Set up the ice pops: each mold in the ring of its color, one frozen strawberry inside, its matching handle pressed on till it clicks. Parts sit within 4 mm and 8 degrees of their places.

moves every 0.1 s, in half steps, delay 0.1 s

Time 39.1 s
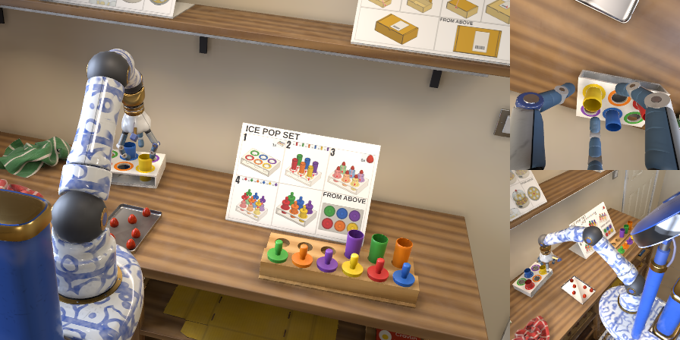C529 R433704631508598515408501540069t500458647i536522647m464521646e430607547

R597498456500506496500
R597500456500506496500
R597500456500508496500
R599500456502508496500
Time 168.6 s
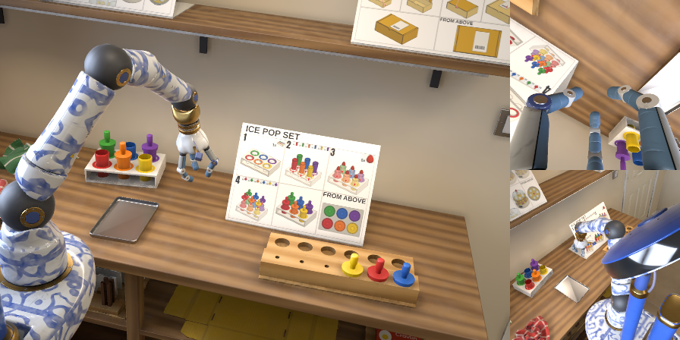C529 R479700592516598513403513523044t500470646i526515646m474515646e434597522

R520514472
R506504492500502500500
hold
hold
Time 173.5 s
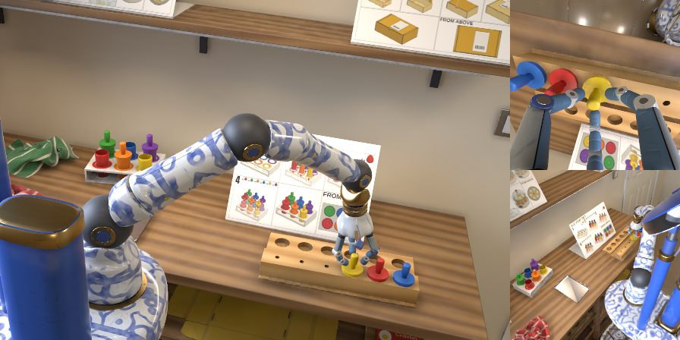C529 R582718532515599505415510552034t500475646i521512646m478513646e508620496

R500510500t500504500i496498500m504498500
Rt500504500i496498500m504497500
Rt500504500i496498500m504497500
Rt500504500i496498500m504497500
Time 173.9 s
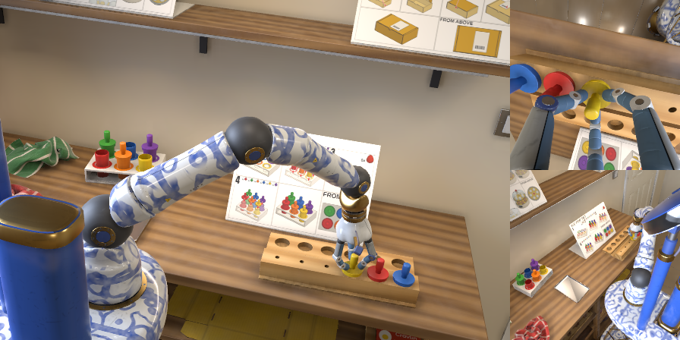C529 R582720532515599505415510552024t500480646i517510646m483510647e508620496

Rt500504500i496498500m504498500
Rt500504500i496497500m505498500
Rt500499500i496497500m500500499
Rt500502499i497498498m504497498
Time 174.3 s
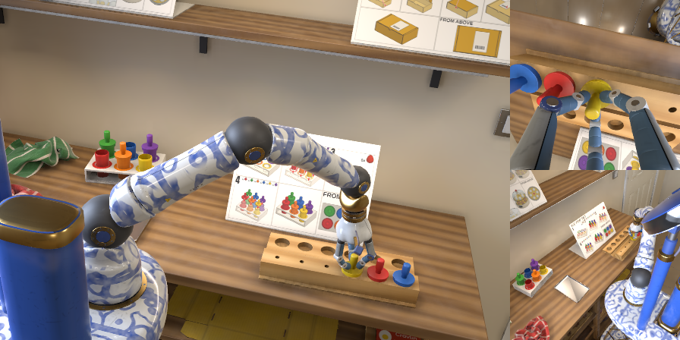C529 R582720532515599505415510552017t500484647i514508647m486509647e508620496

Rt500509496i489494494m512493493
Rt500513494i487493491m516491491
R500494500i487493493m515492492
R500472500
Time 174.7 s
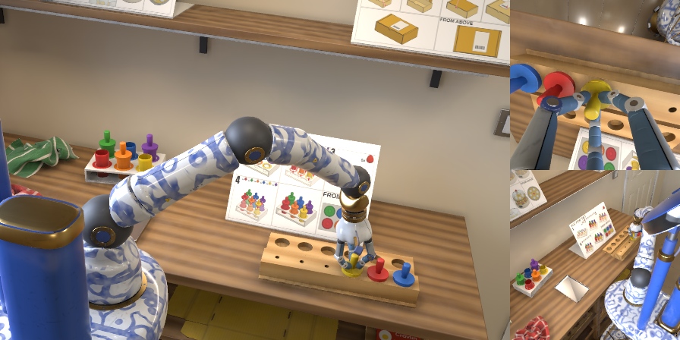C529 R582720532515599505415510552014t500484646i512507646m487508646e508620496

R497448501i488493493
R490426506
R480416515499498502500
R456430532499494502500i487492492m514490492
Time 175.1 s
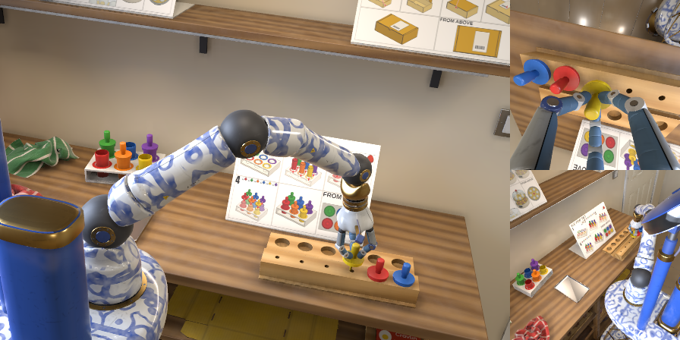C529 R581707533516599505415511551014t500485646i512507646m487508646e503613496

R435452548500494500500t500513494i485491491m516489491
R421472558499492502500t500514493i483490490m518488489
R415486561499492502500t500513493i485492491m516490490
R414494563499492502500t500515493i483491490m518489489
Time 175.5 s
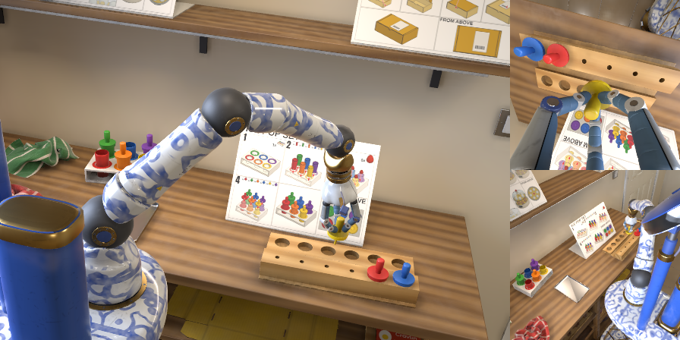C529 R566697544515599506412511547013t500485646i512507646m487507646e492604499

R415498561499490502500t500515492i482490489m519488488
R416498564502490501500t500513493i485492491m516490490
R414498563501490503500t500511495i487493493m514491492
R415496561499490502500
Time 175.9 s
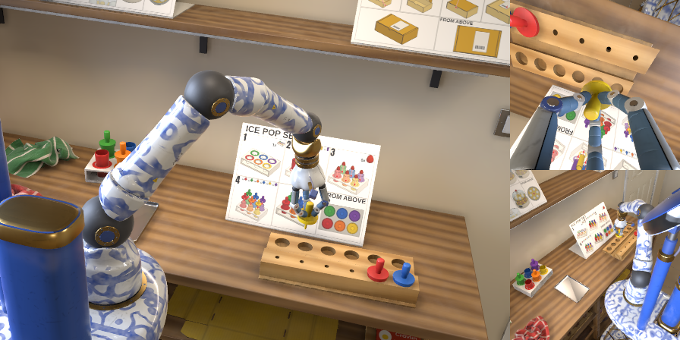C529 R548697558515599507409511541013t500485646i512507646m487507646e484598504

R417498562499490502500i488493493m513491492
R415498561499490502500m513491493
R414498563500488500500
R414496563502488501500
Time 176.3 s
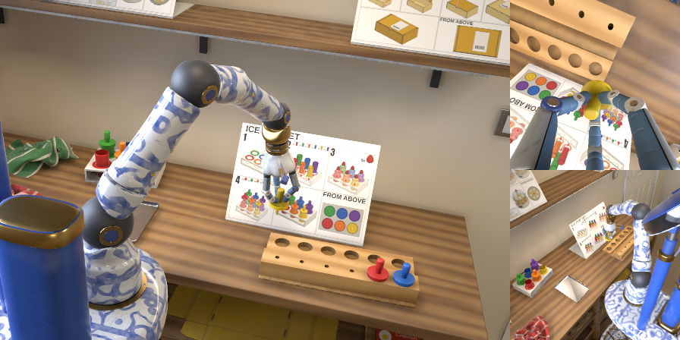C529 R529696572514599507406511533014t500484646i512507646m487507646e477596509

R415498561501488503500
R417498562499488502500
R417496562500488500500
R415496561502488501500
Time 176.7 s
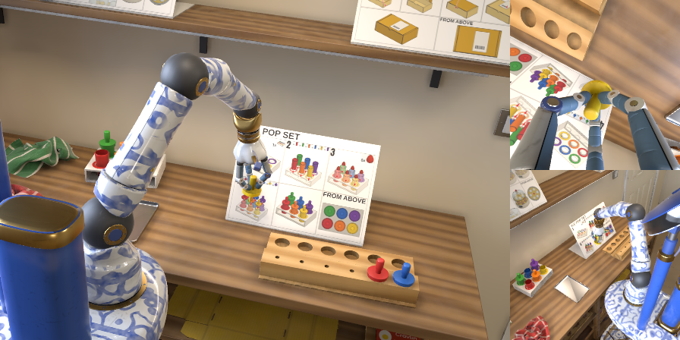C529 R510696586513599509404511525014t500484646i512507646m487507646e472596515

R415498561502490501500e488508530
R417498562500490500500
R417498562500488500500
R415498561501488503500
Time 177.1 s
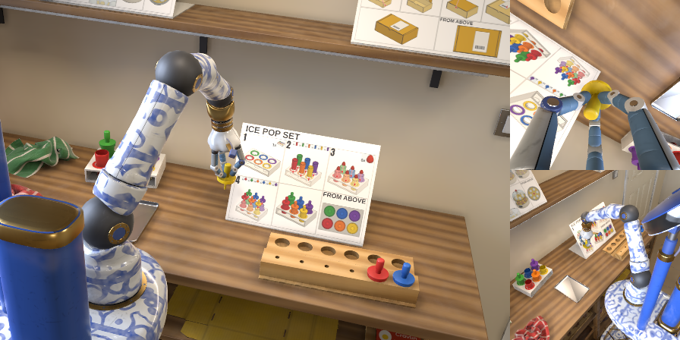C529 R492695600513599510402511517014t500484646i512507646m487507646e469598523

R415496561501488503500
R415496561502490501500
R415498561500490500500
R415498561500490500500
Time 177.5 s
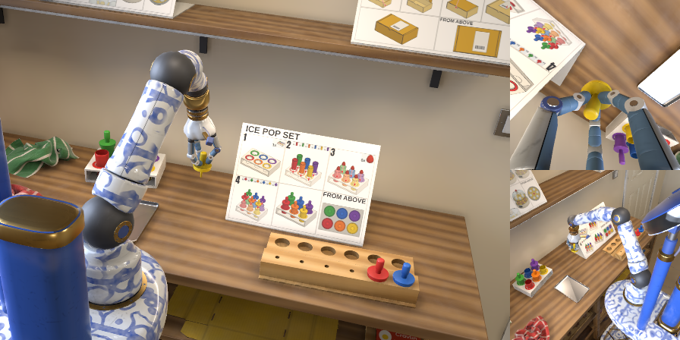C529 R473695614511599511401510508014t500484646i512507646m487507646e464603533

R417498562502490501500
R417498562502490501500
R415498561502490501500t500512494m514490492
R415498561502490501500t500514493i486491491m516489490
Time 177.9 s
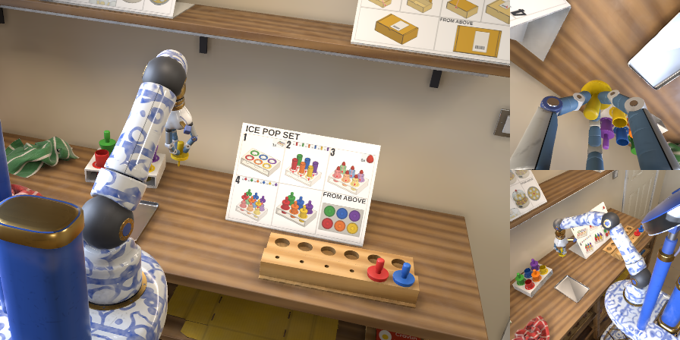C529 R454694628510599511401510501014t500484646i512507646m487507646e456610545

R417498562502492501500t500515492i484490490m518488489
R418500560503492499500t500516492m519488488
R421506558503494499500i483490490
R435514547502494501500m518488488
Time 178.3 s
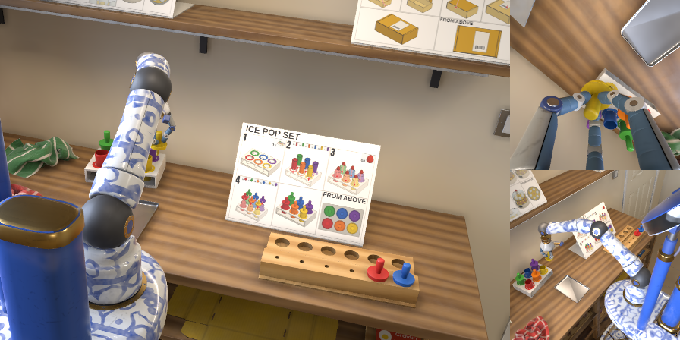C529 R436694642509599512401510494013t500485646i512507645m487507646e445623556

R455520534
R478514518
Rt500513493i486492492m515489491
Rt500511495i489493494m512491493
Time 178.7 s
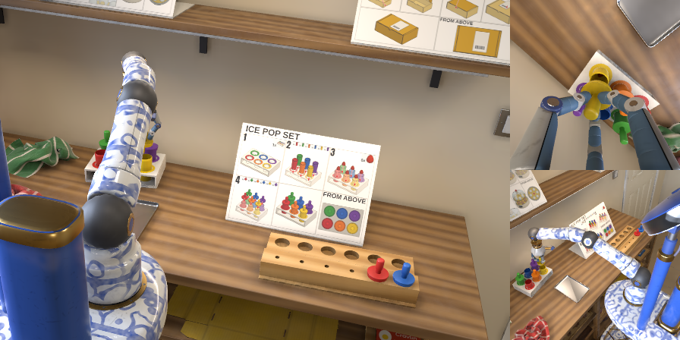C529 R428698648509599513401510492013t500485646i511507646m487507646e440631561

hold
Rt500511494
hold
R503498499
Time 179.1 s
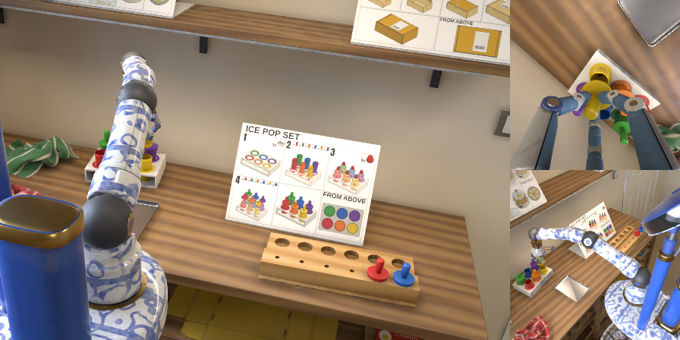C529 R428697648509599513401510492014t500484646i512507646m487507646e440630560

hold
hold
hold
R498524504494500495500
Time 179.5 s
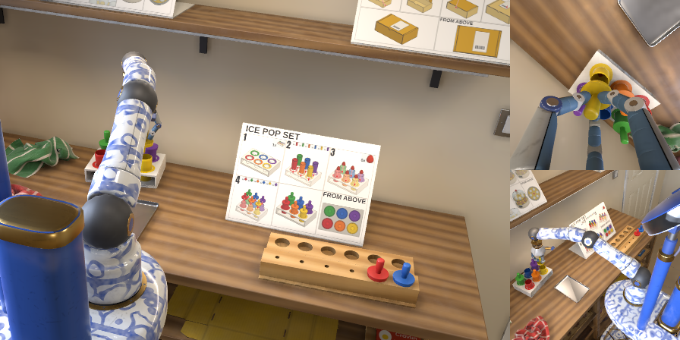C529 R428697648509599513401510492014t500484646i512507646m487507646e440630560

R497546507489500490500
R496556509491500491500t500513494i488493493m513491492
R499550502495500496500t500512495i489493494
R501538498
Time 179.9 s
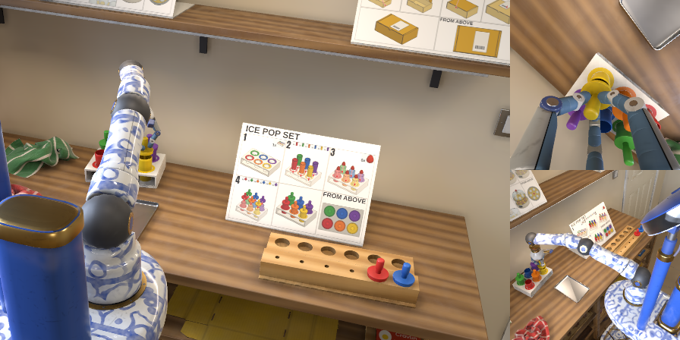C529 R428708649514599507401514492014t500484646i512507646m487507646e435642565

R500528500
R500522500
R500522500t500513493i488493493
R502522501
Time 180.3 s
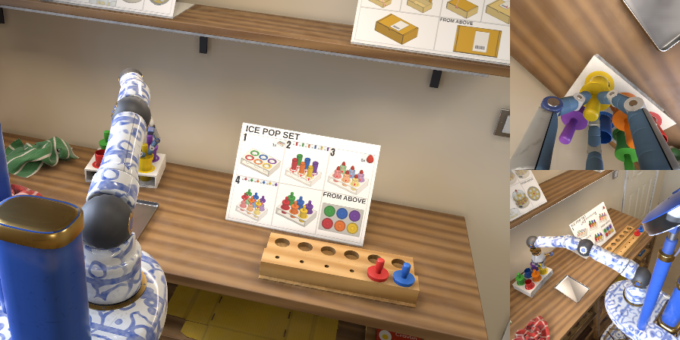C529 R427712649514599507401514492011t500485646i511505645m487505645e435643565

R501524503498500499500t500514493i488494494m515492492
Ri484492491m518492490
R501518503t500515492m519492489
R502502501
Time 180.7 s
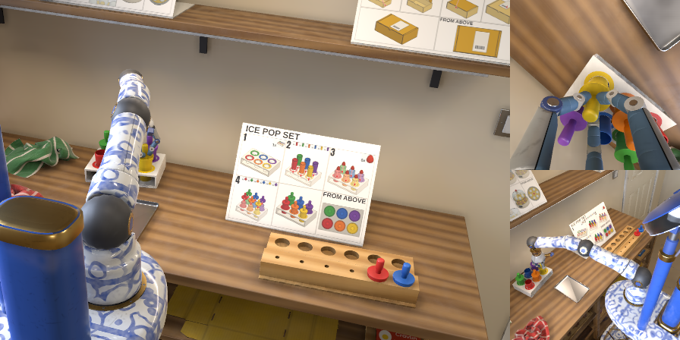C529 R427712649514599507401514492011t500485646i511504644m488504644e435643565

R502482501
R502462501
R500450500t500509495i489495494m513493493
R500468500t500509496
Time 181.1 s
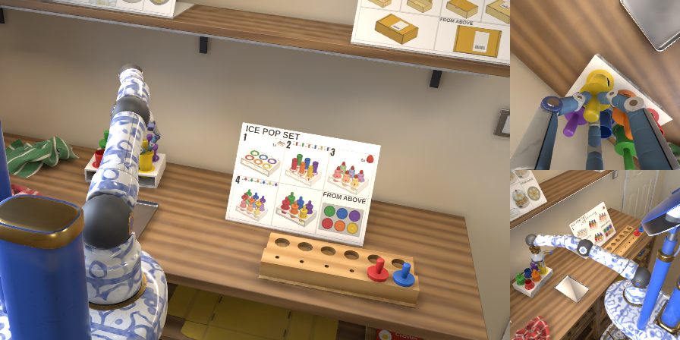C529 R428706649514599507401514491011t500485646i511505644m488506645e434642565

R500490500
Ri488494494
hold
R501504498t500507497i491496496m510495495
R503528499t500502499i497498499m504498499
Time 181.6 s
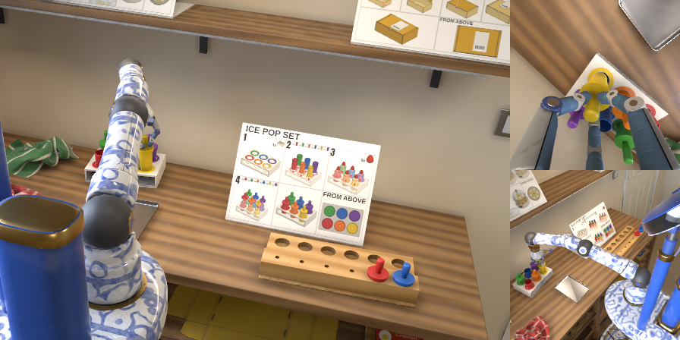C529 R427704649514599506401515491011t500485646i511505644m488506645e434642565

R502548501t500499500i501500500m499500500
R502540501t500499500i501501500m499501500
R500520500t500499499i502501499m499501499
Rt500498499i502502500m498501499
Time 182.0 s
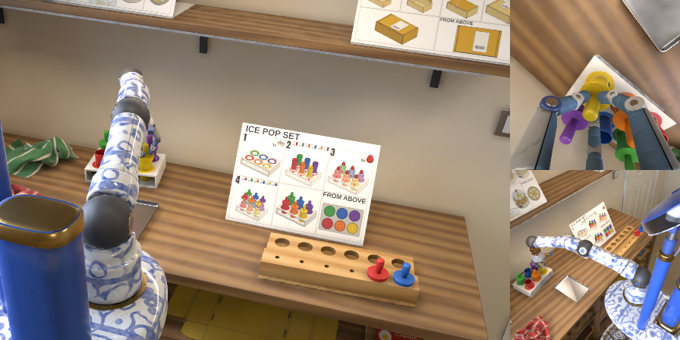C529 R428712649514599506401515492015t500483647i512505644m486506645e435643565

Rt500494499i506504501m494504500
Rt500489501i514509503m487509502
R500496500t500490501i518512504m485511503
R500474500i519512504m485510503
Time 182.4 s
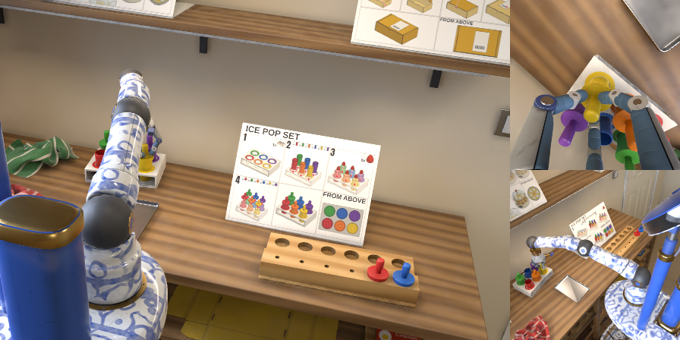C529 R428712649514599506401515492028t500475646i516509643m481510645e435643565

R500452500i516510503m488508502
R508436493t500499500i503502501m499501500
R520438485i496498500m504498500
R546452469500502500500i494496500
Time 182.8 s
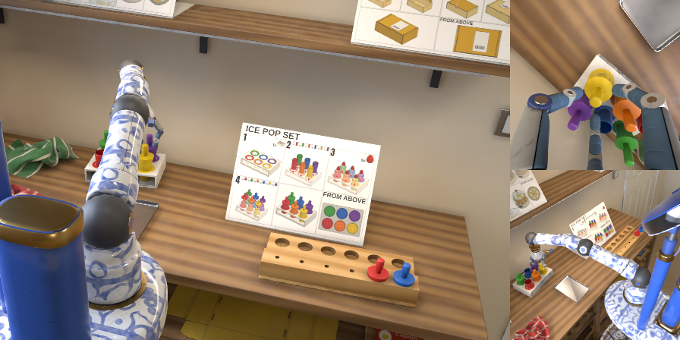C529 R430700647514599507401515492050t500470647i531518647m471517647e436637563

R570468452501506498500m503498500e570408456
R584480441501508498500
R585490439501508498500m501499500
R587496440501508498500
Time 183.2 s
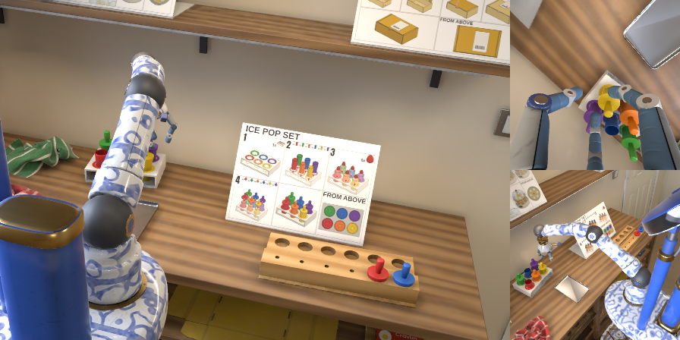C529 R445695637516598507401516496045t500470647i527515647m473516647e451618552

R588500438500508500500
R588502438500508500500
R587504440501508498500
R587504440501510498500
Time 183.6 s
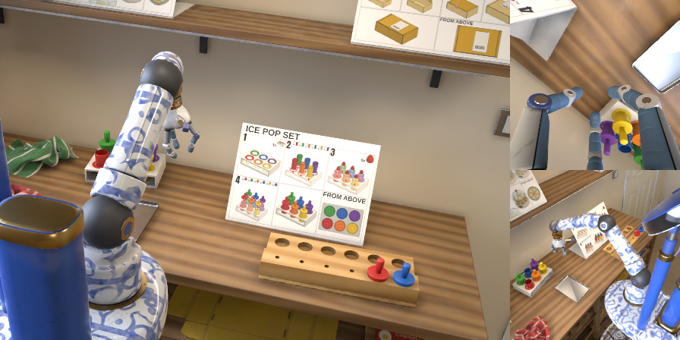C529 R464696623517598508401517502044t500470647i527515647m474515647e460607540

R589504440501510498500
R589504440501510498500
R587504440501510498500
R587504440501510498500
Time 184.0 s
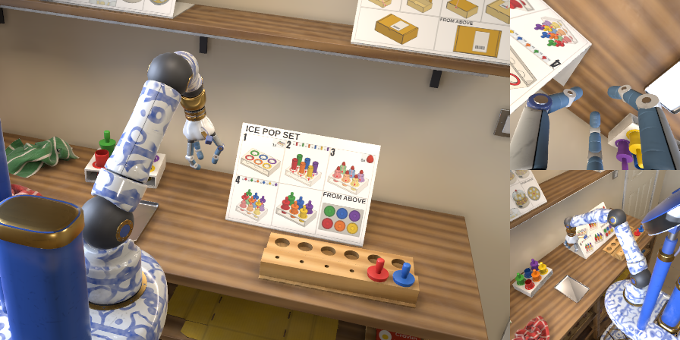C529 R483697610519598508402518510044t500470647i527515647m474515647e466601529

R589504440501510498500
R589504440502512496500
R587504440504512497500
R587502440504510497500
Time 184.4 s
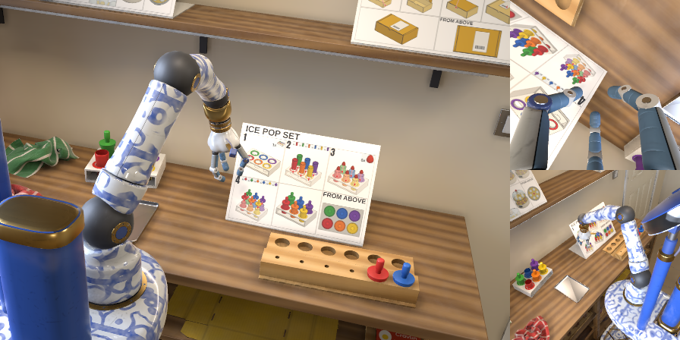C529 R503698596521597509404519518044t500470647i527515647m474515647e470597521

R587504440501510498500
R587504440501512498500
R589504440504512497500
R589504440504510497500
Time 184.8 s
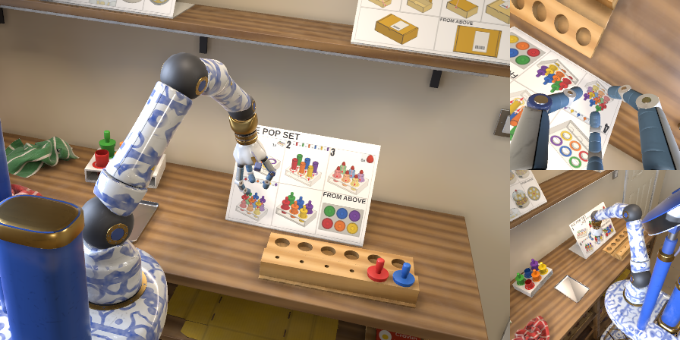C529 R522699583522597509406519527044t500470647i527515647m474515647e475597514

R587504440502510496500
R587504440502512496500
R588504438501512498500
R588504438503510499500
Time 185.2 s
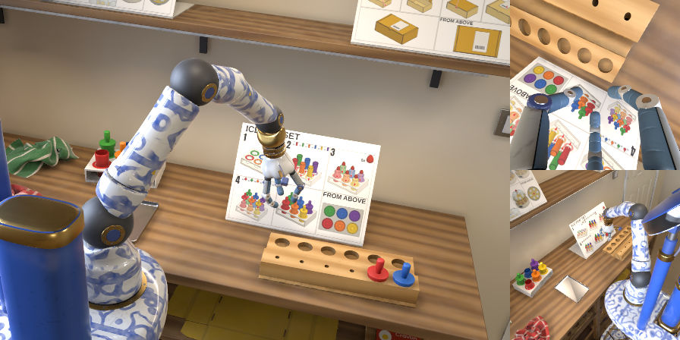C529 R541700569525596509409520535044t500470647i527515647m474515647e482598509

R589504440504510497500
R587504440502510496500e539520470
R587504440502510496500e541522471
R587504440504508497500
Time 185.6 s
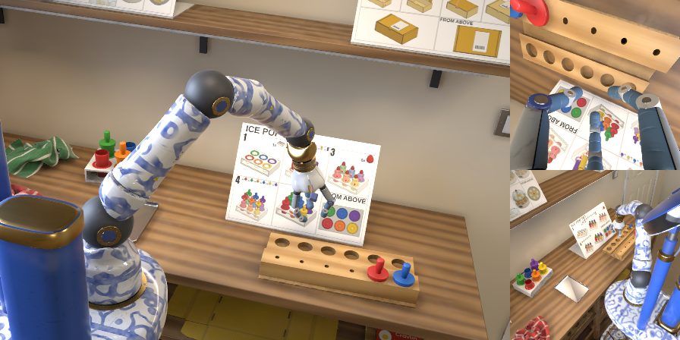C529 R561701555526596508412520542044t500470647i527515647m474515647e491603502

R587504440504508497500
R589504439502510496500
R589506440502508496500
R587510440502508496500
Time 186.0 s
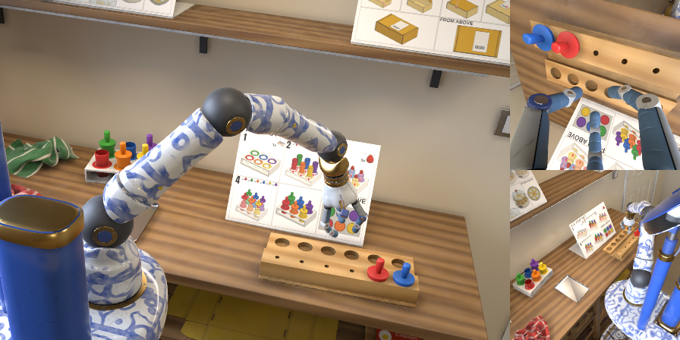C529 R580702542528596508415521548044t500470647i527515647m474515647e500610497

R584512441502508496500
R567518452
R548520465501504498500
R526512484
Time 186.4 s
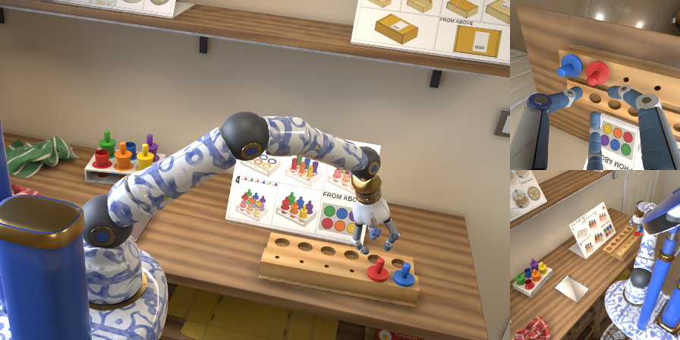C529 R597706529529595508417521552044t500470647i527515647m474515647e508620493

hold
R499500502
hold
R500504500t500503500i497498500m503498500
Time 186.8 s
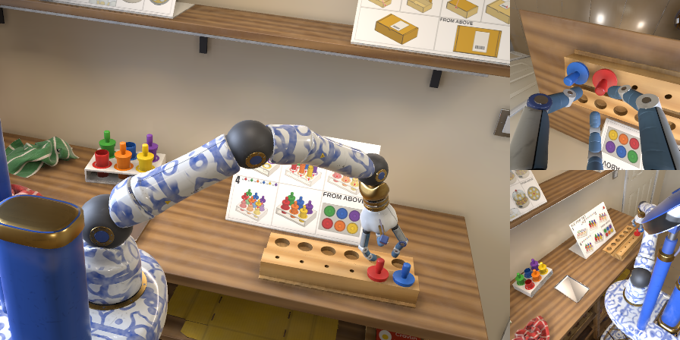C529 R598706529530595508418521553044t500470647i527515647m474515647e509621493

R500520500t500505500i495497500m505497500
R499538502t500505500i495497500
R499546502t500505500i495497500m505497500
R500544500t500505500i495497500m505497500
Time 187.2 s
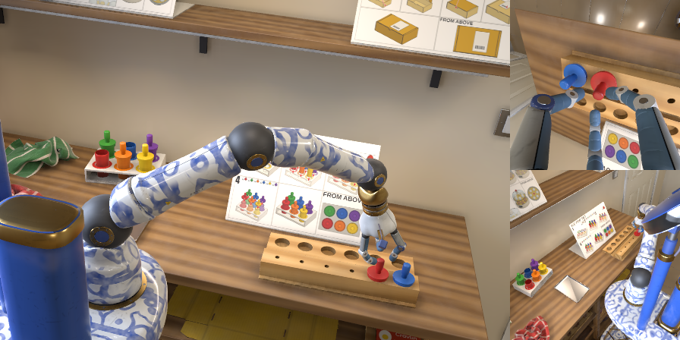C529 R598712529530595508418521553034t500475647i522512647m478513647e510623494

R498534499t500505500i495497500m505497500
R500520500t500505500i494497500m505497500
R500510500t500505500i494497500m505497500
Rt500505500i494497499m505497499
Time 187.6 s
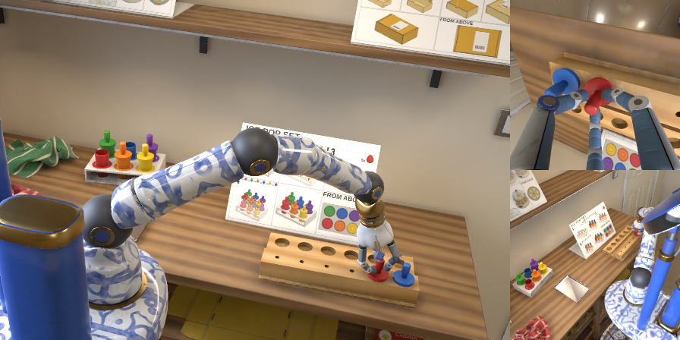C529 R598719529530595508418521553020t500482647i515509647m485509647e511626494

Rt500505500i494497499m505497499
Rt500504498i494497497m506497497
Rt500509495i487492492m513492492
Rt500515492i480488487m520488487
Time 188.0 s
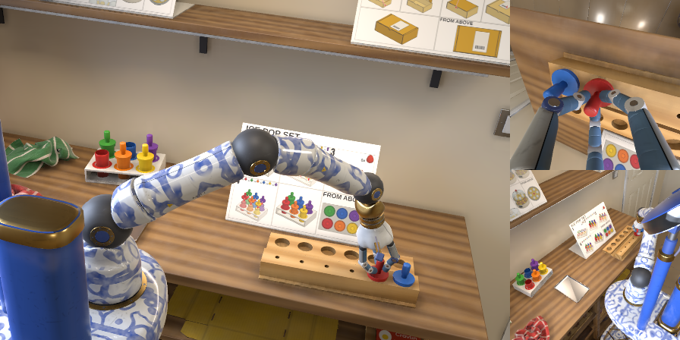C529 R598719529530595508418521553016t500484647i514508647m486508647e511625494

Rt500516492i480488487m521488487
Rt500515492m520489488
R500494500
R500472500i480489487
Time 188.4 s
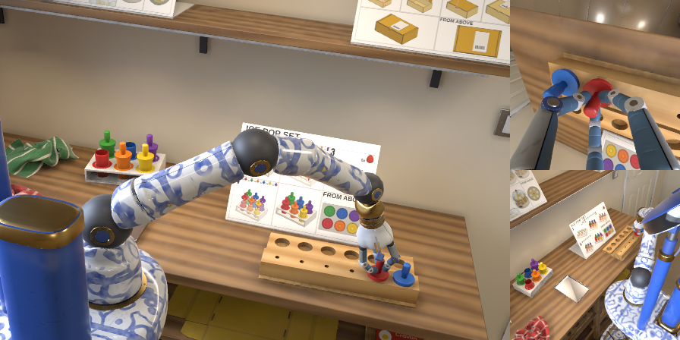C529 R598719529530595508418521553014t500485646i513507646m487507646e511625494

R498446499
R492422503500498500500
R484412510500496500500
R463426522500494500500
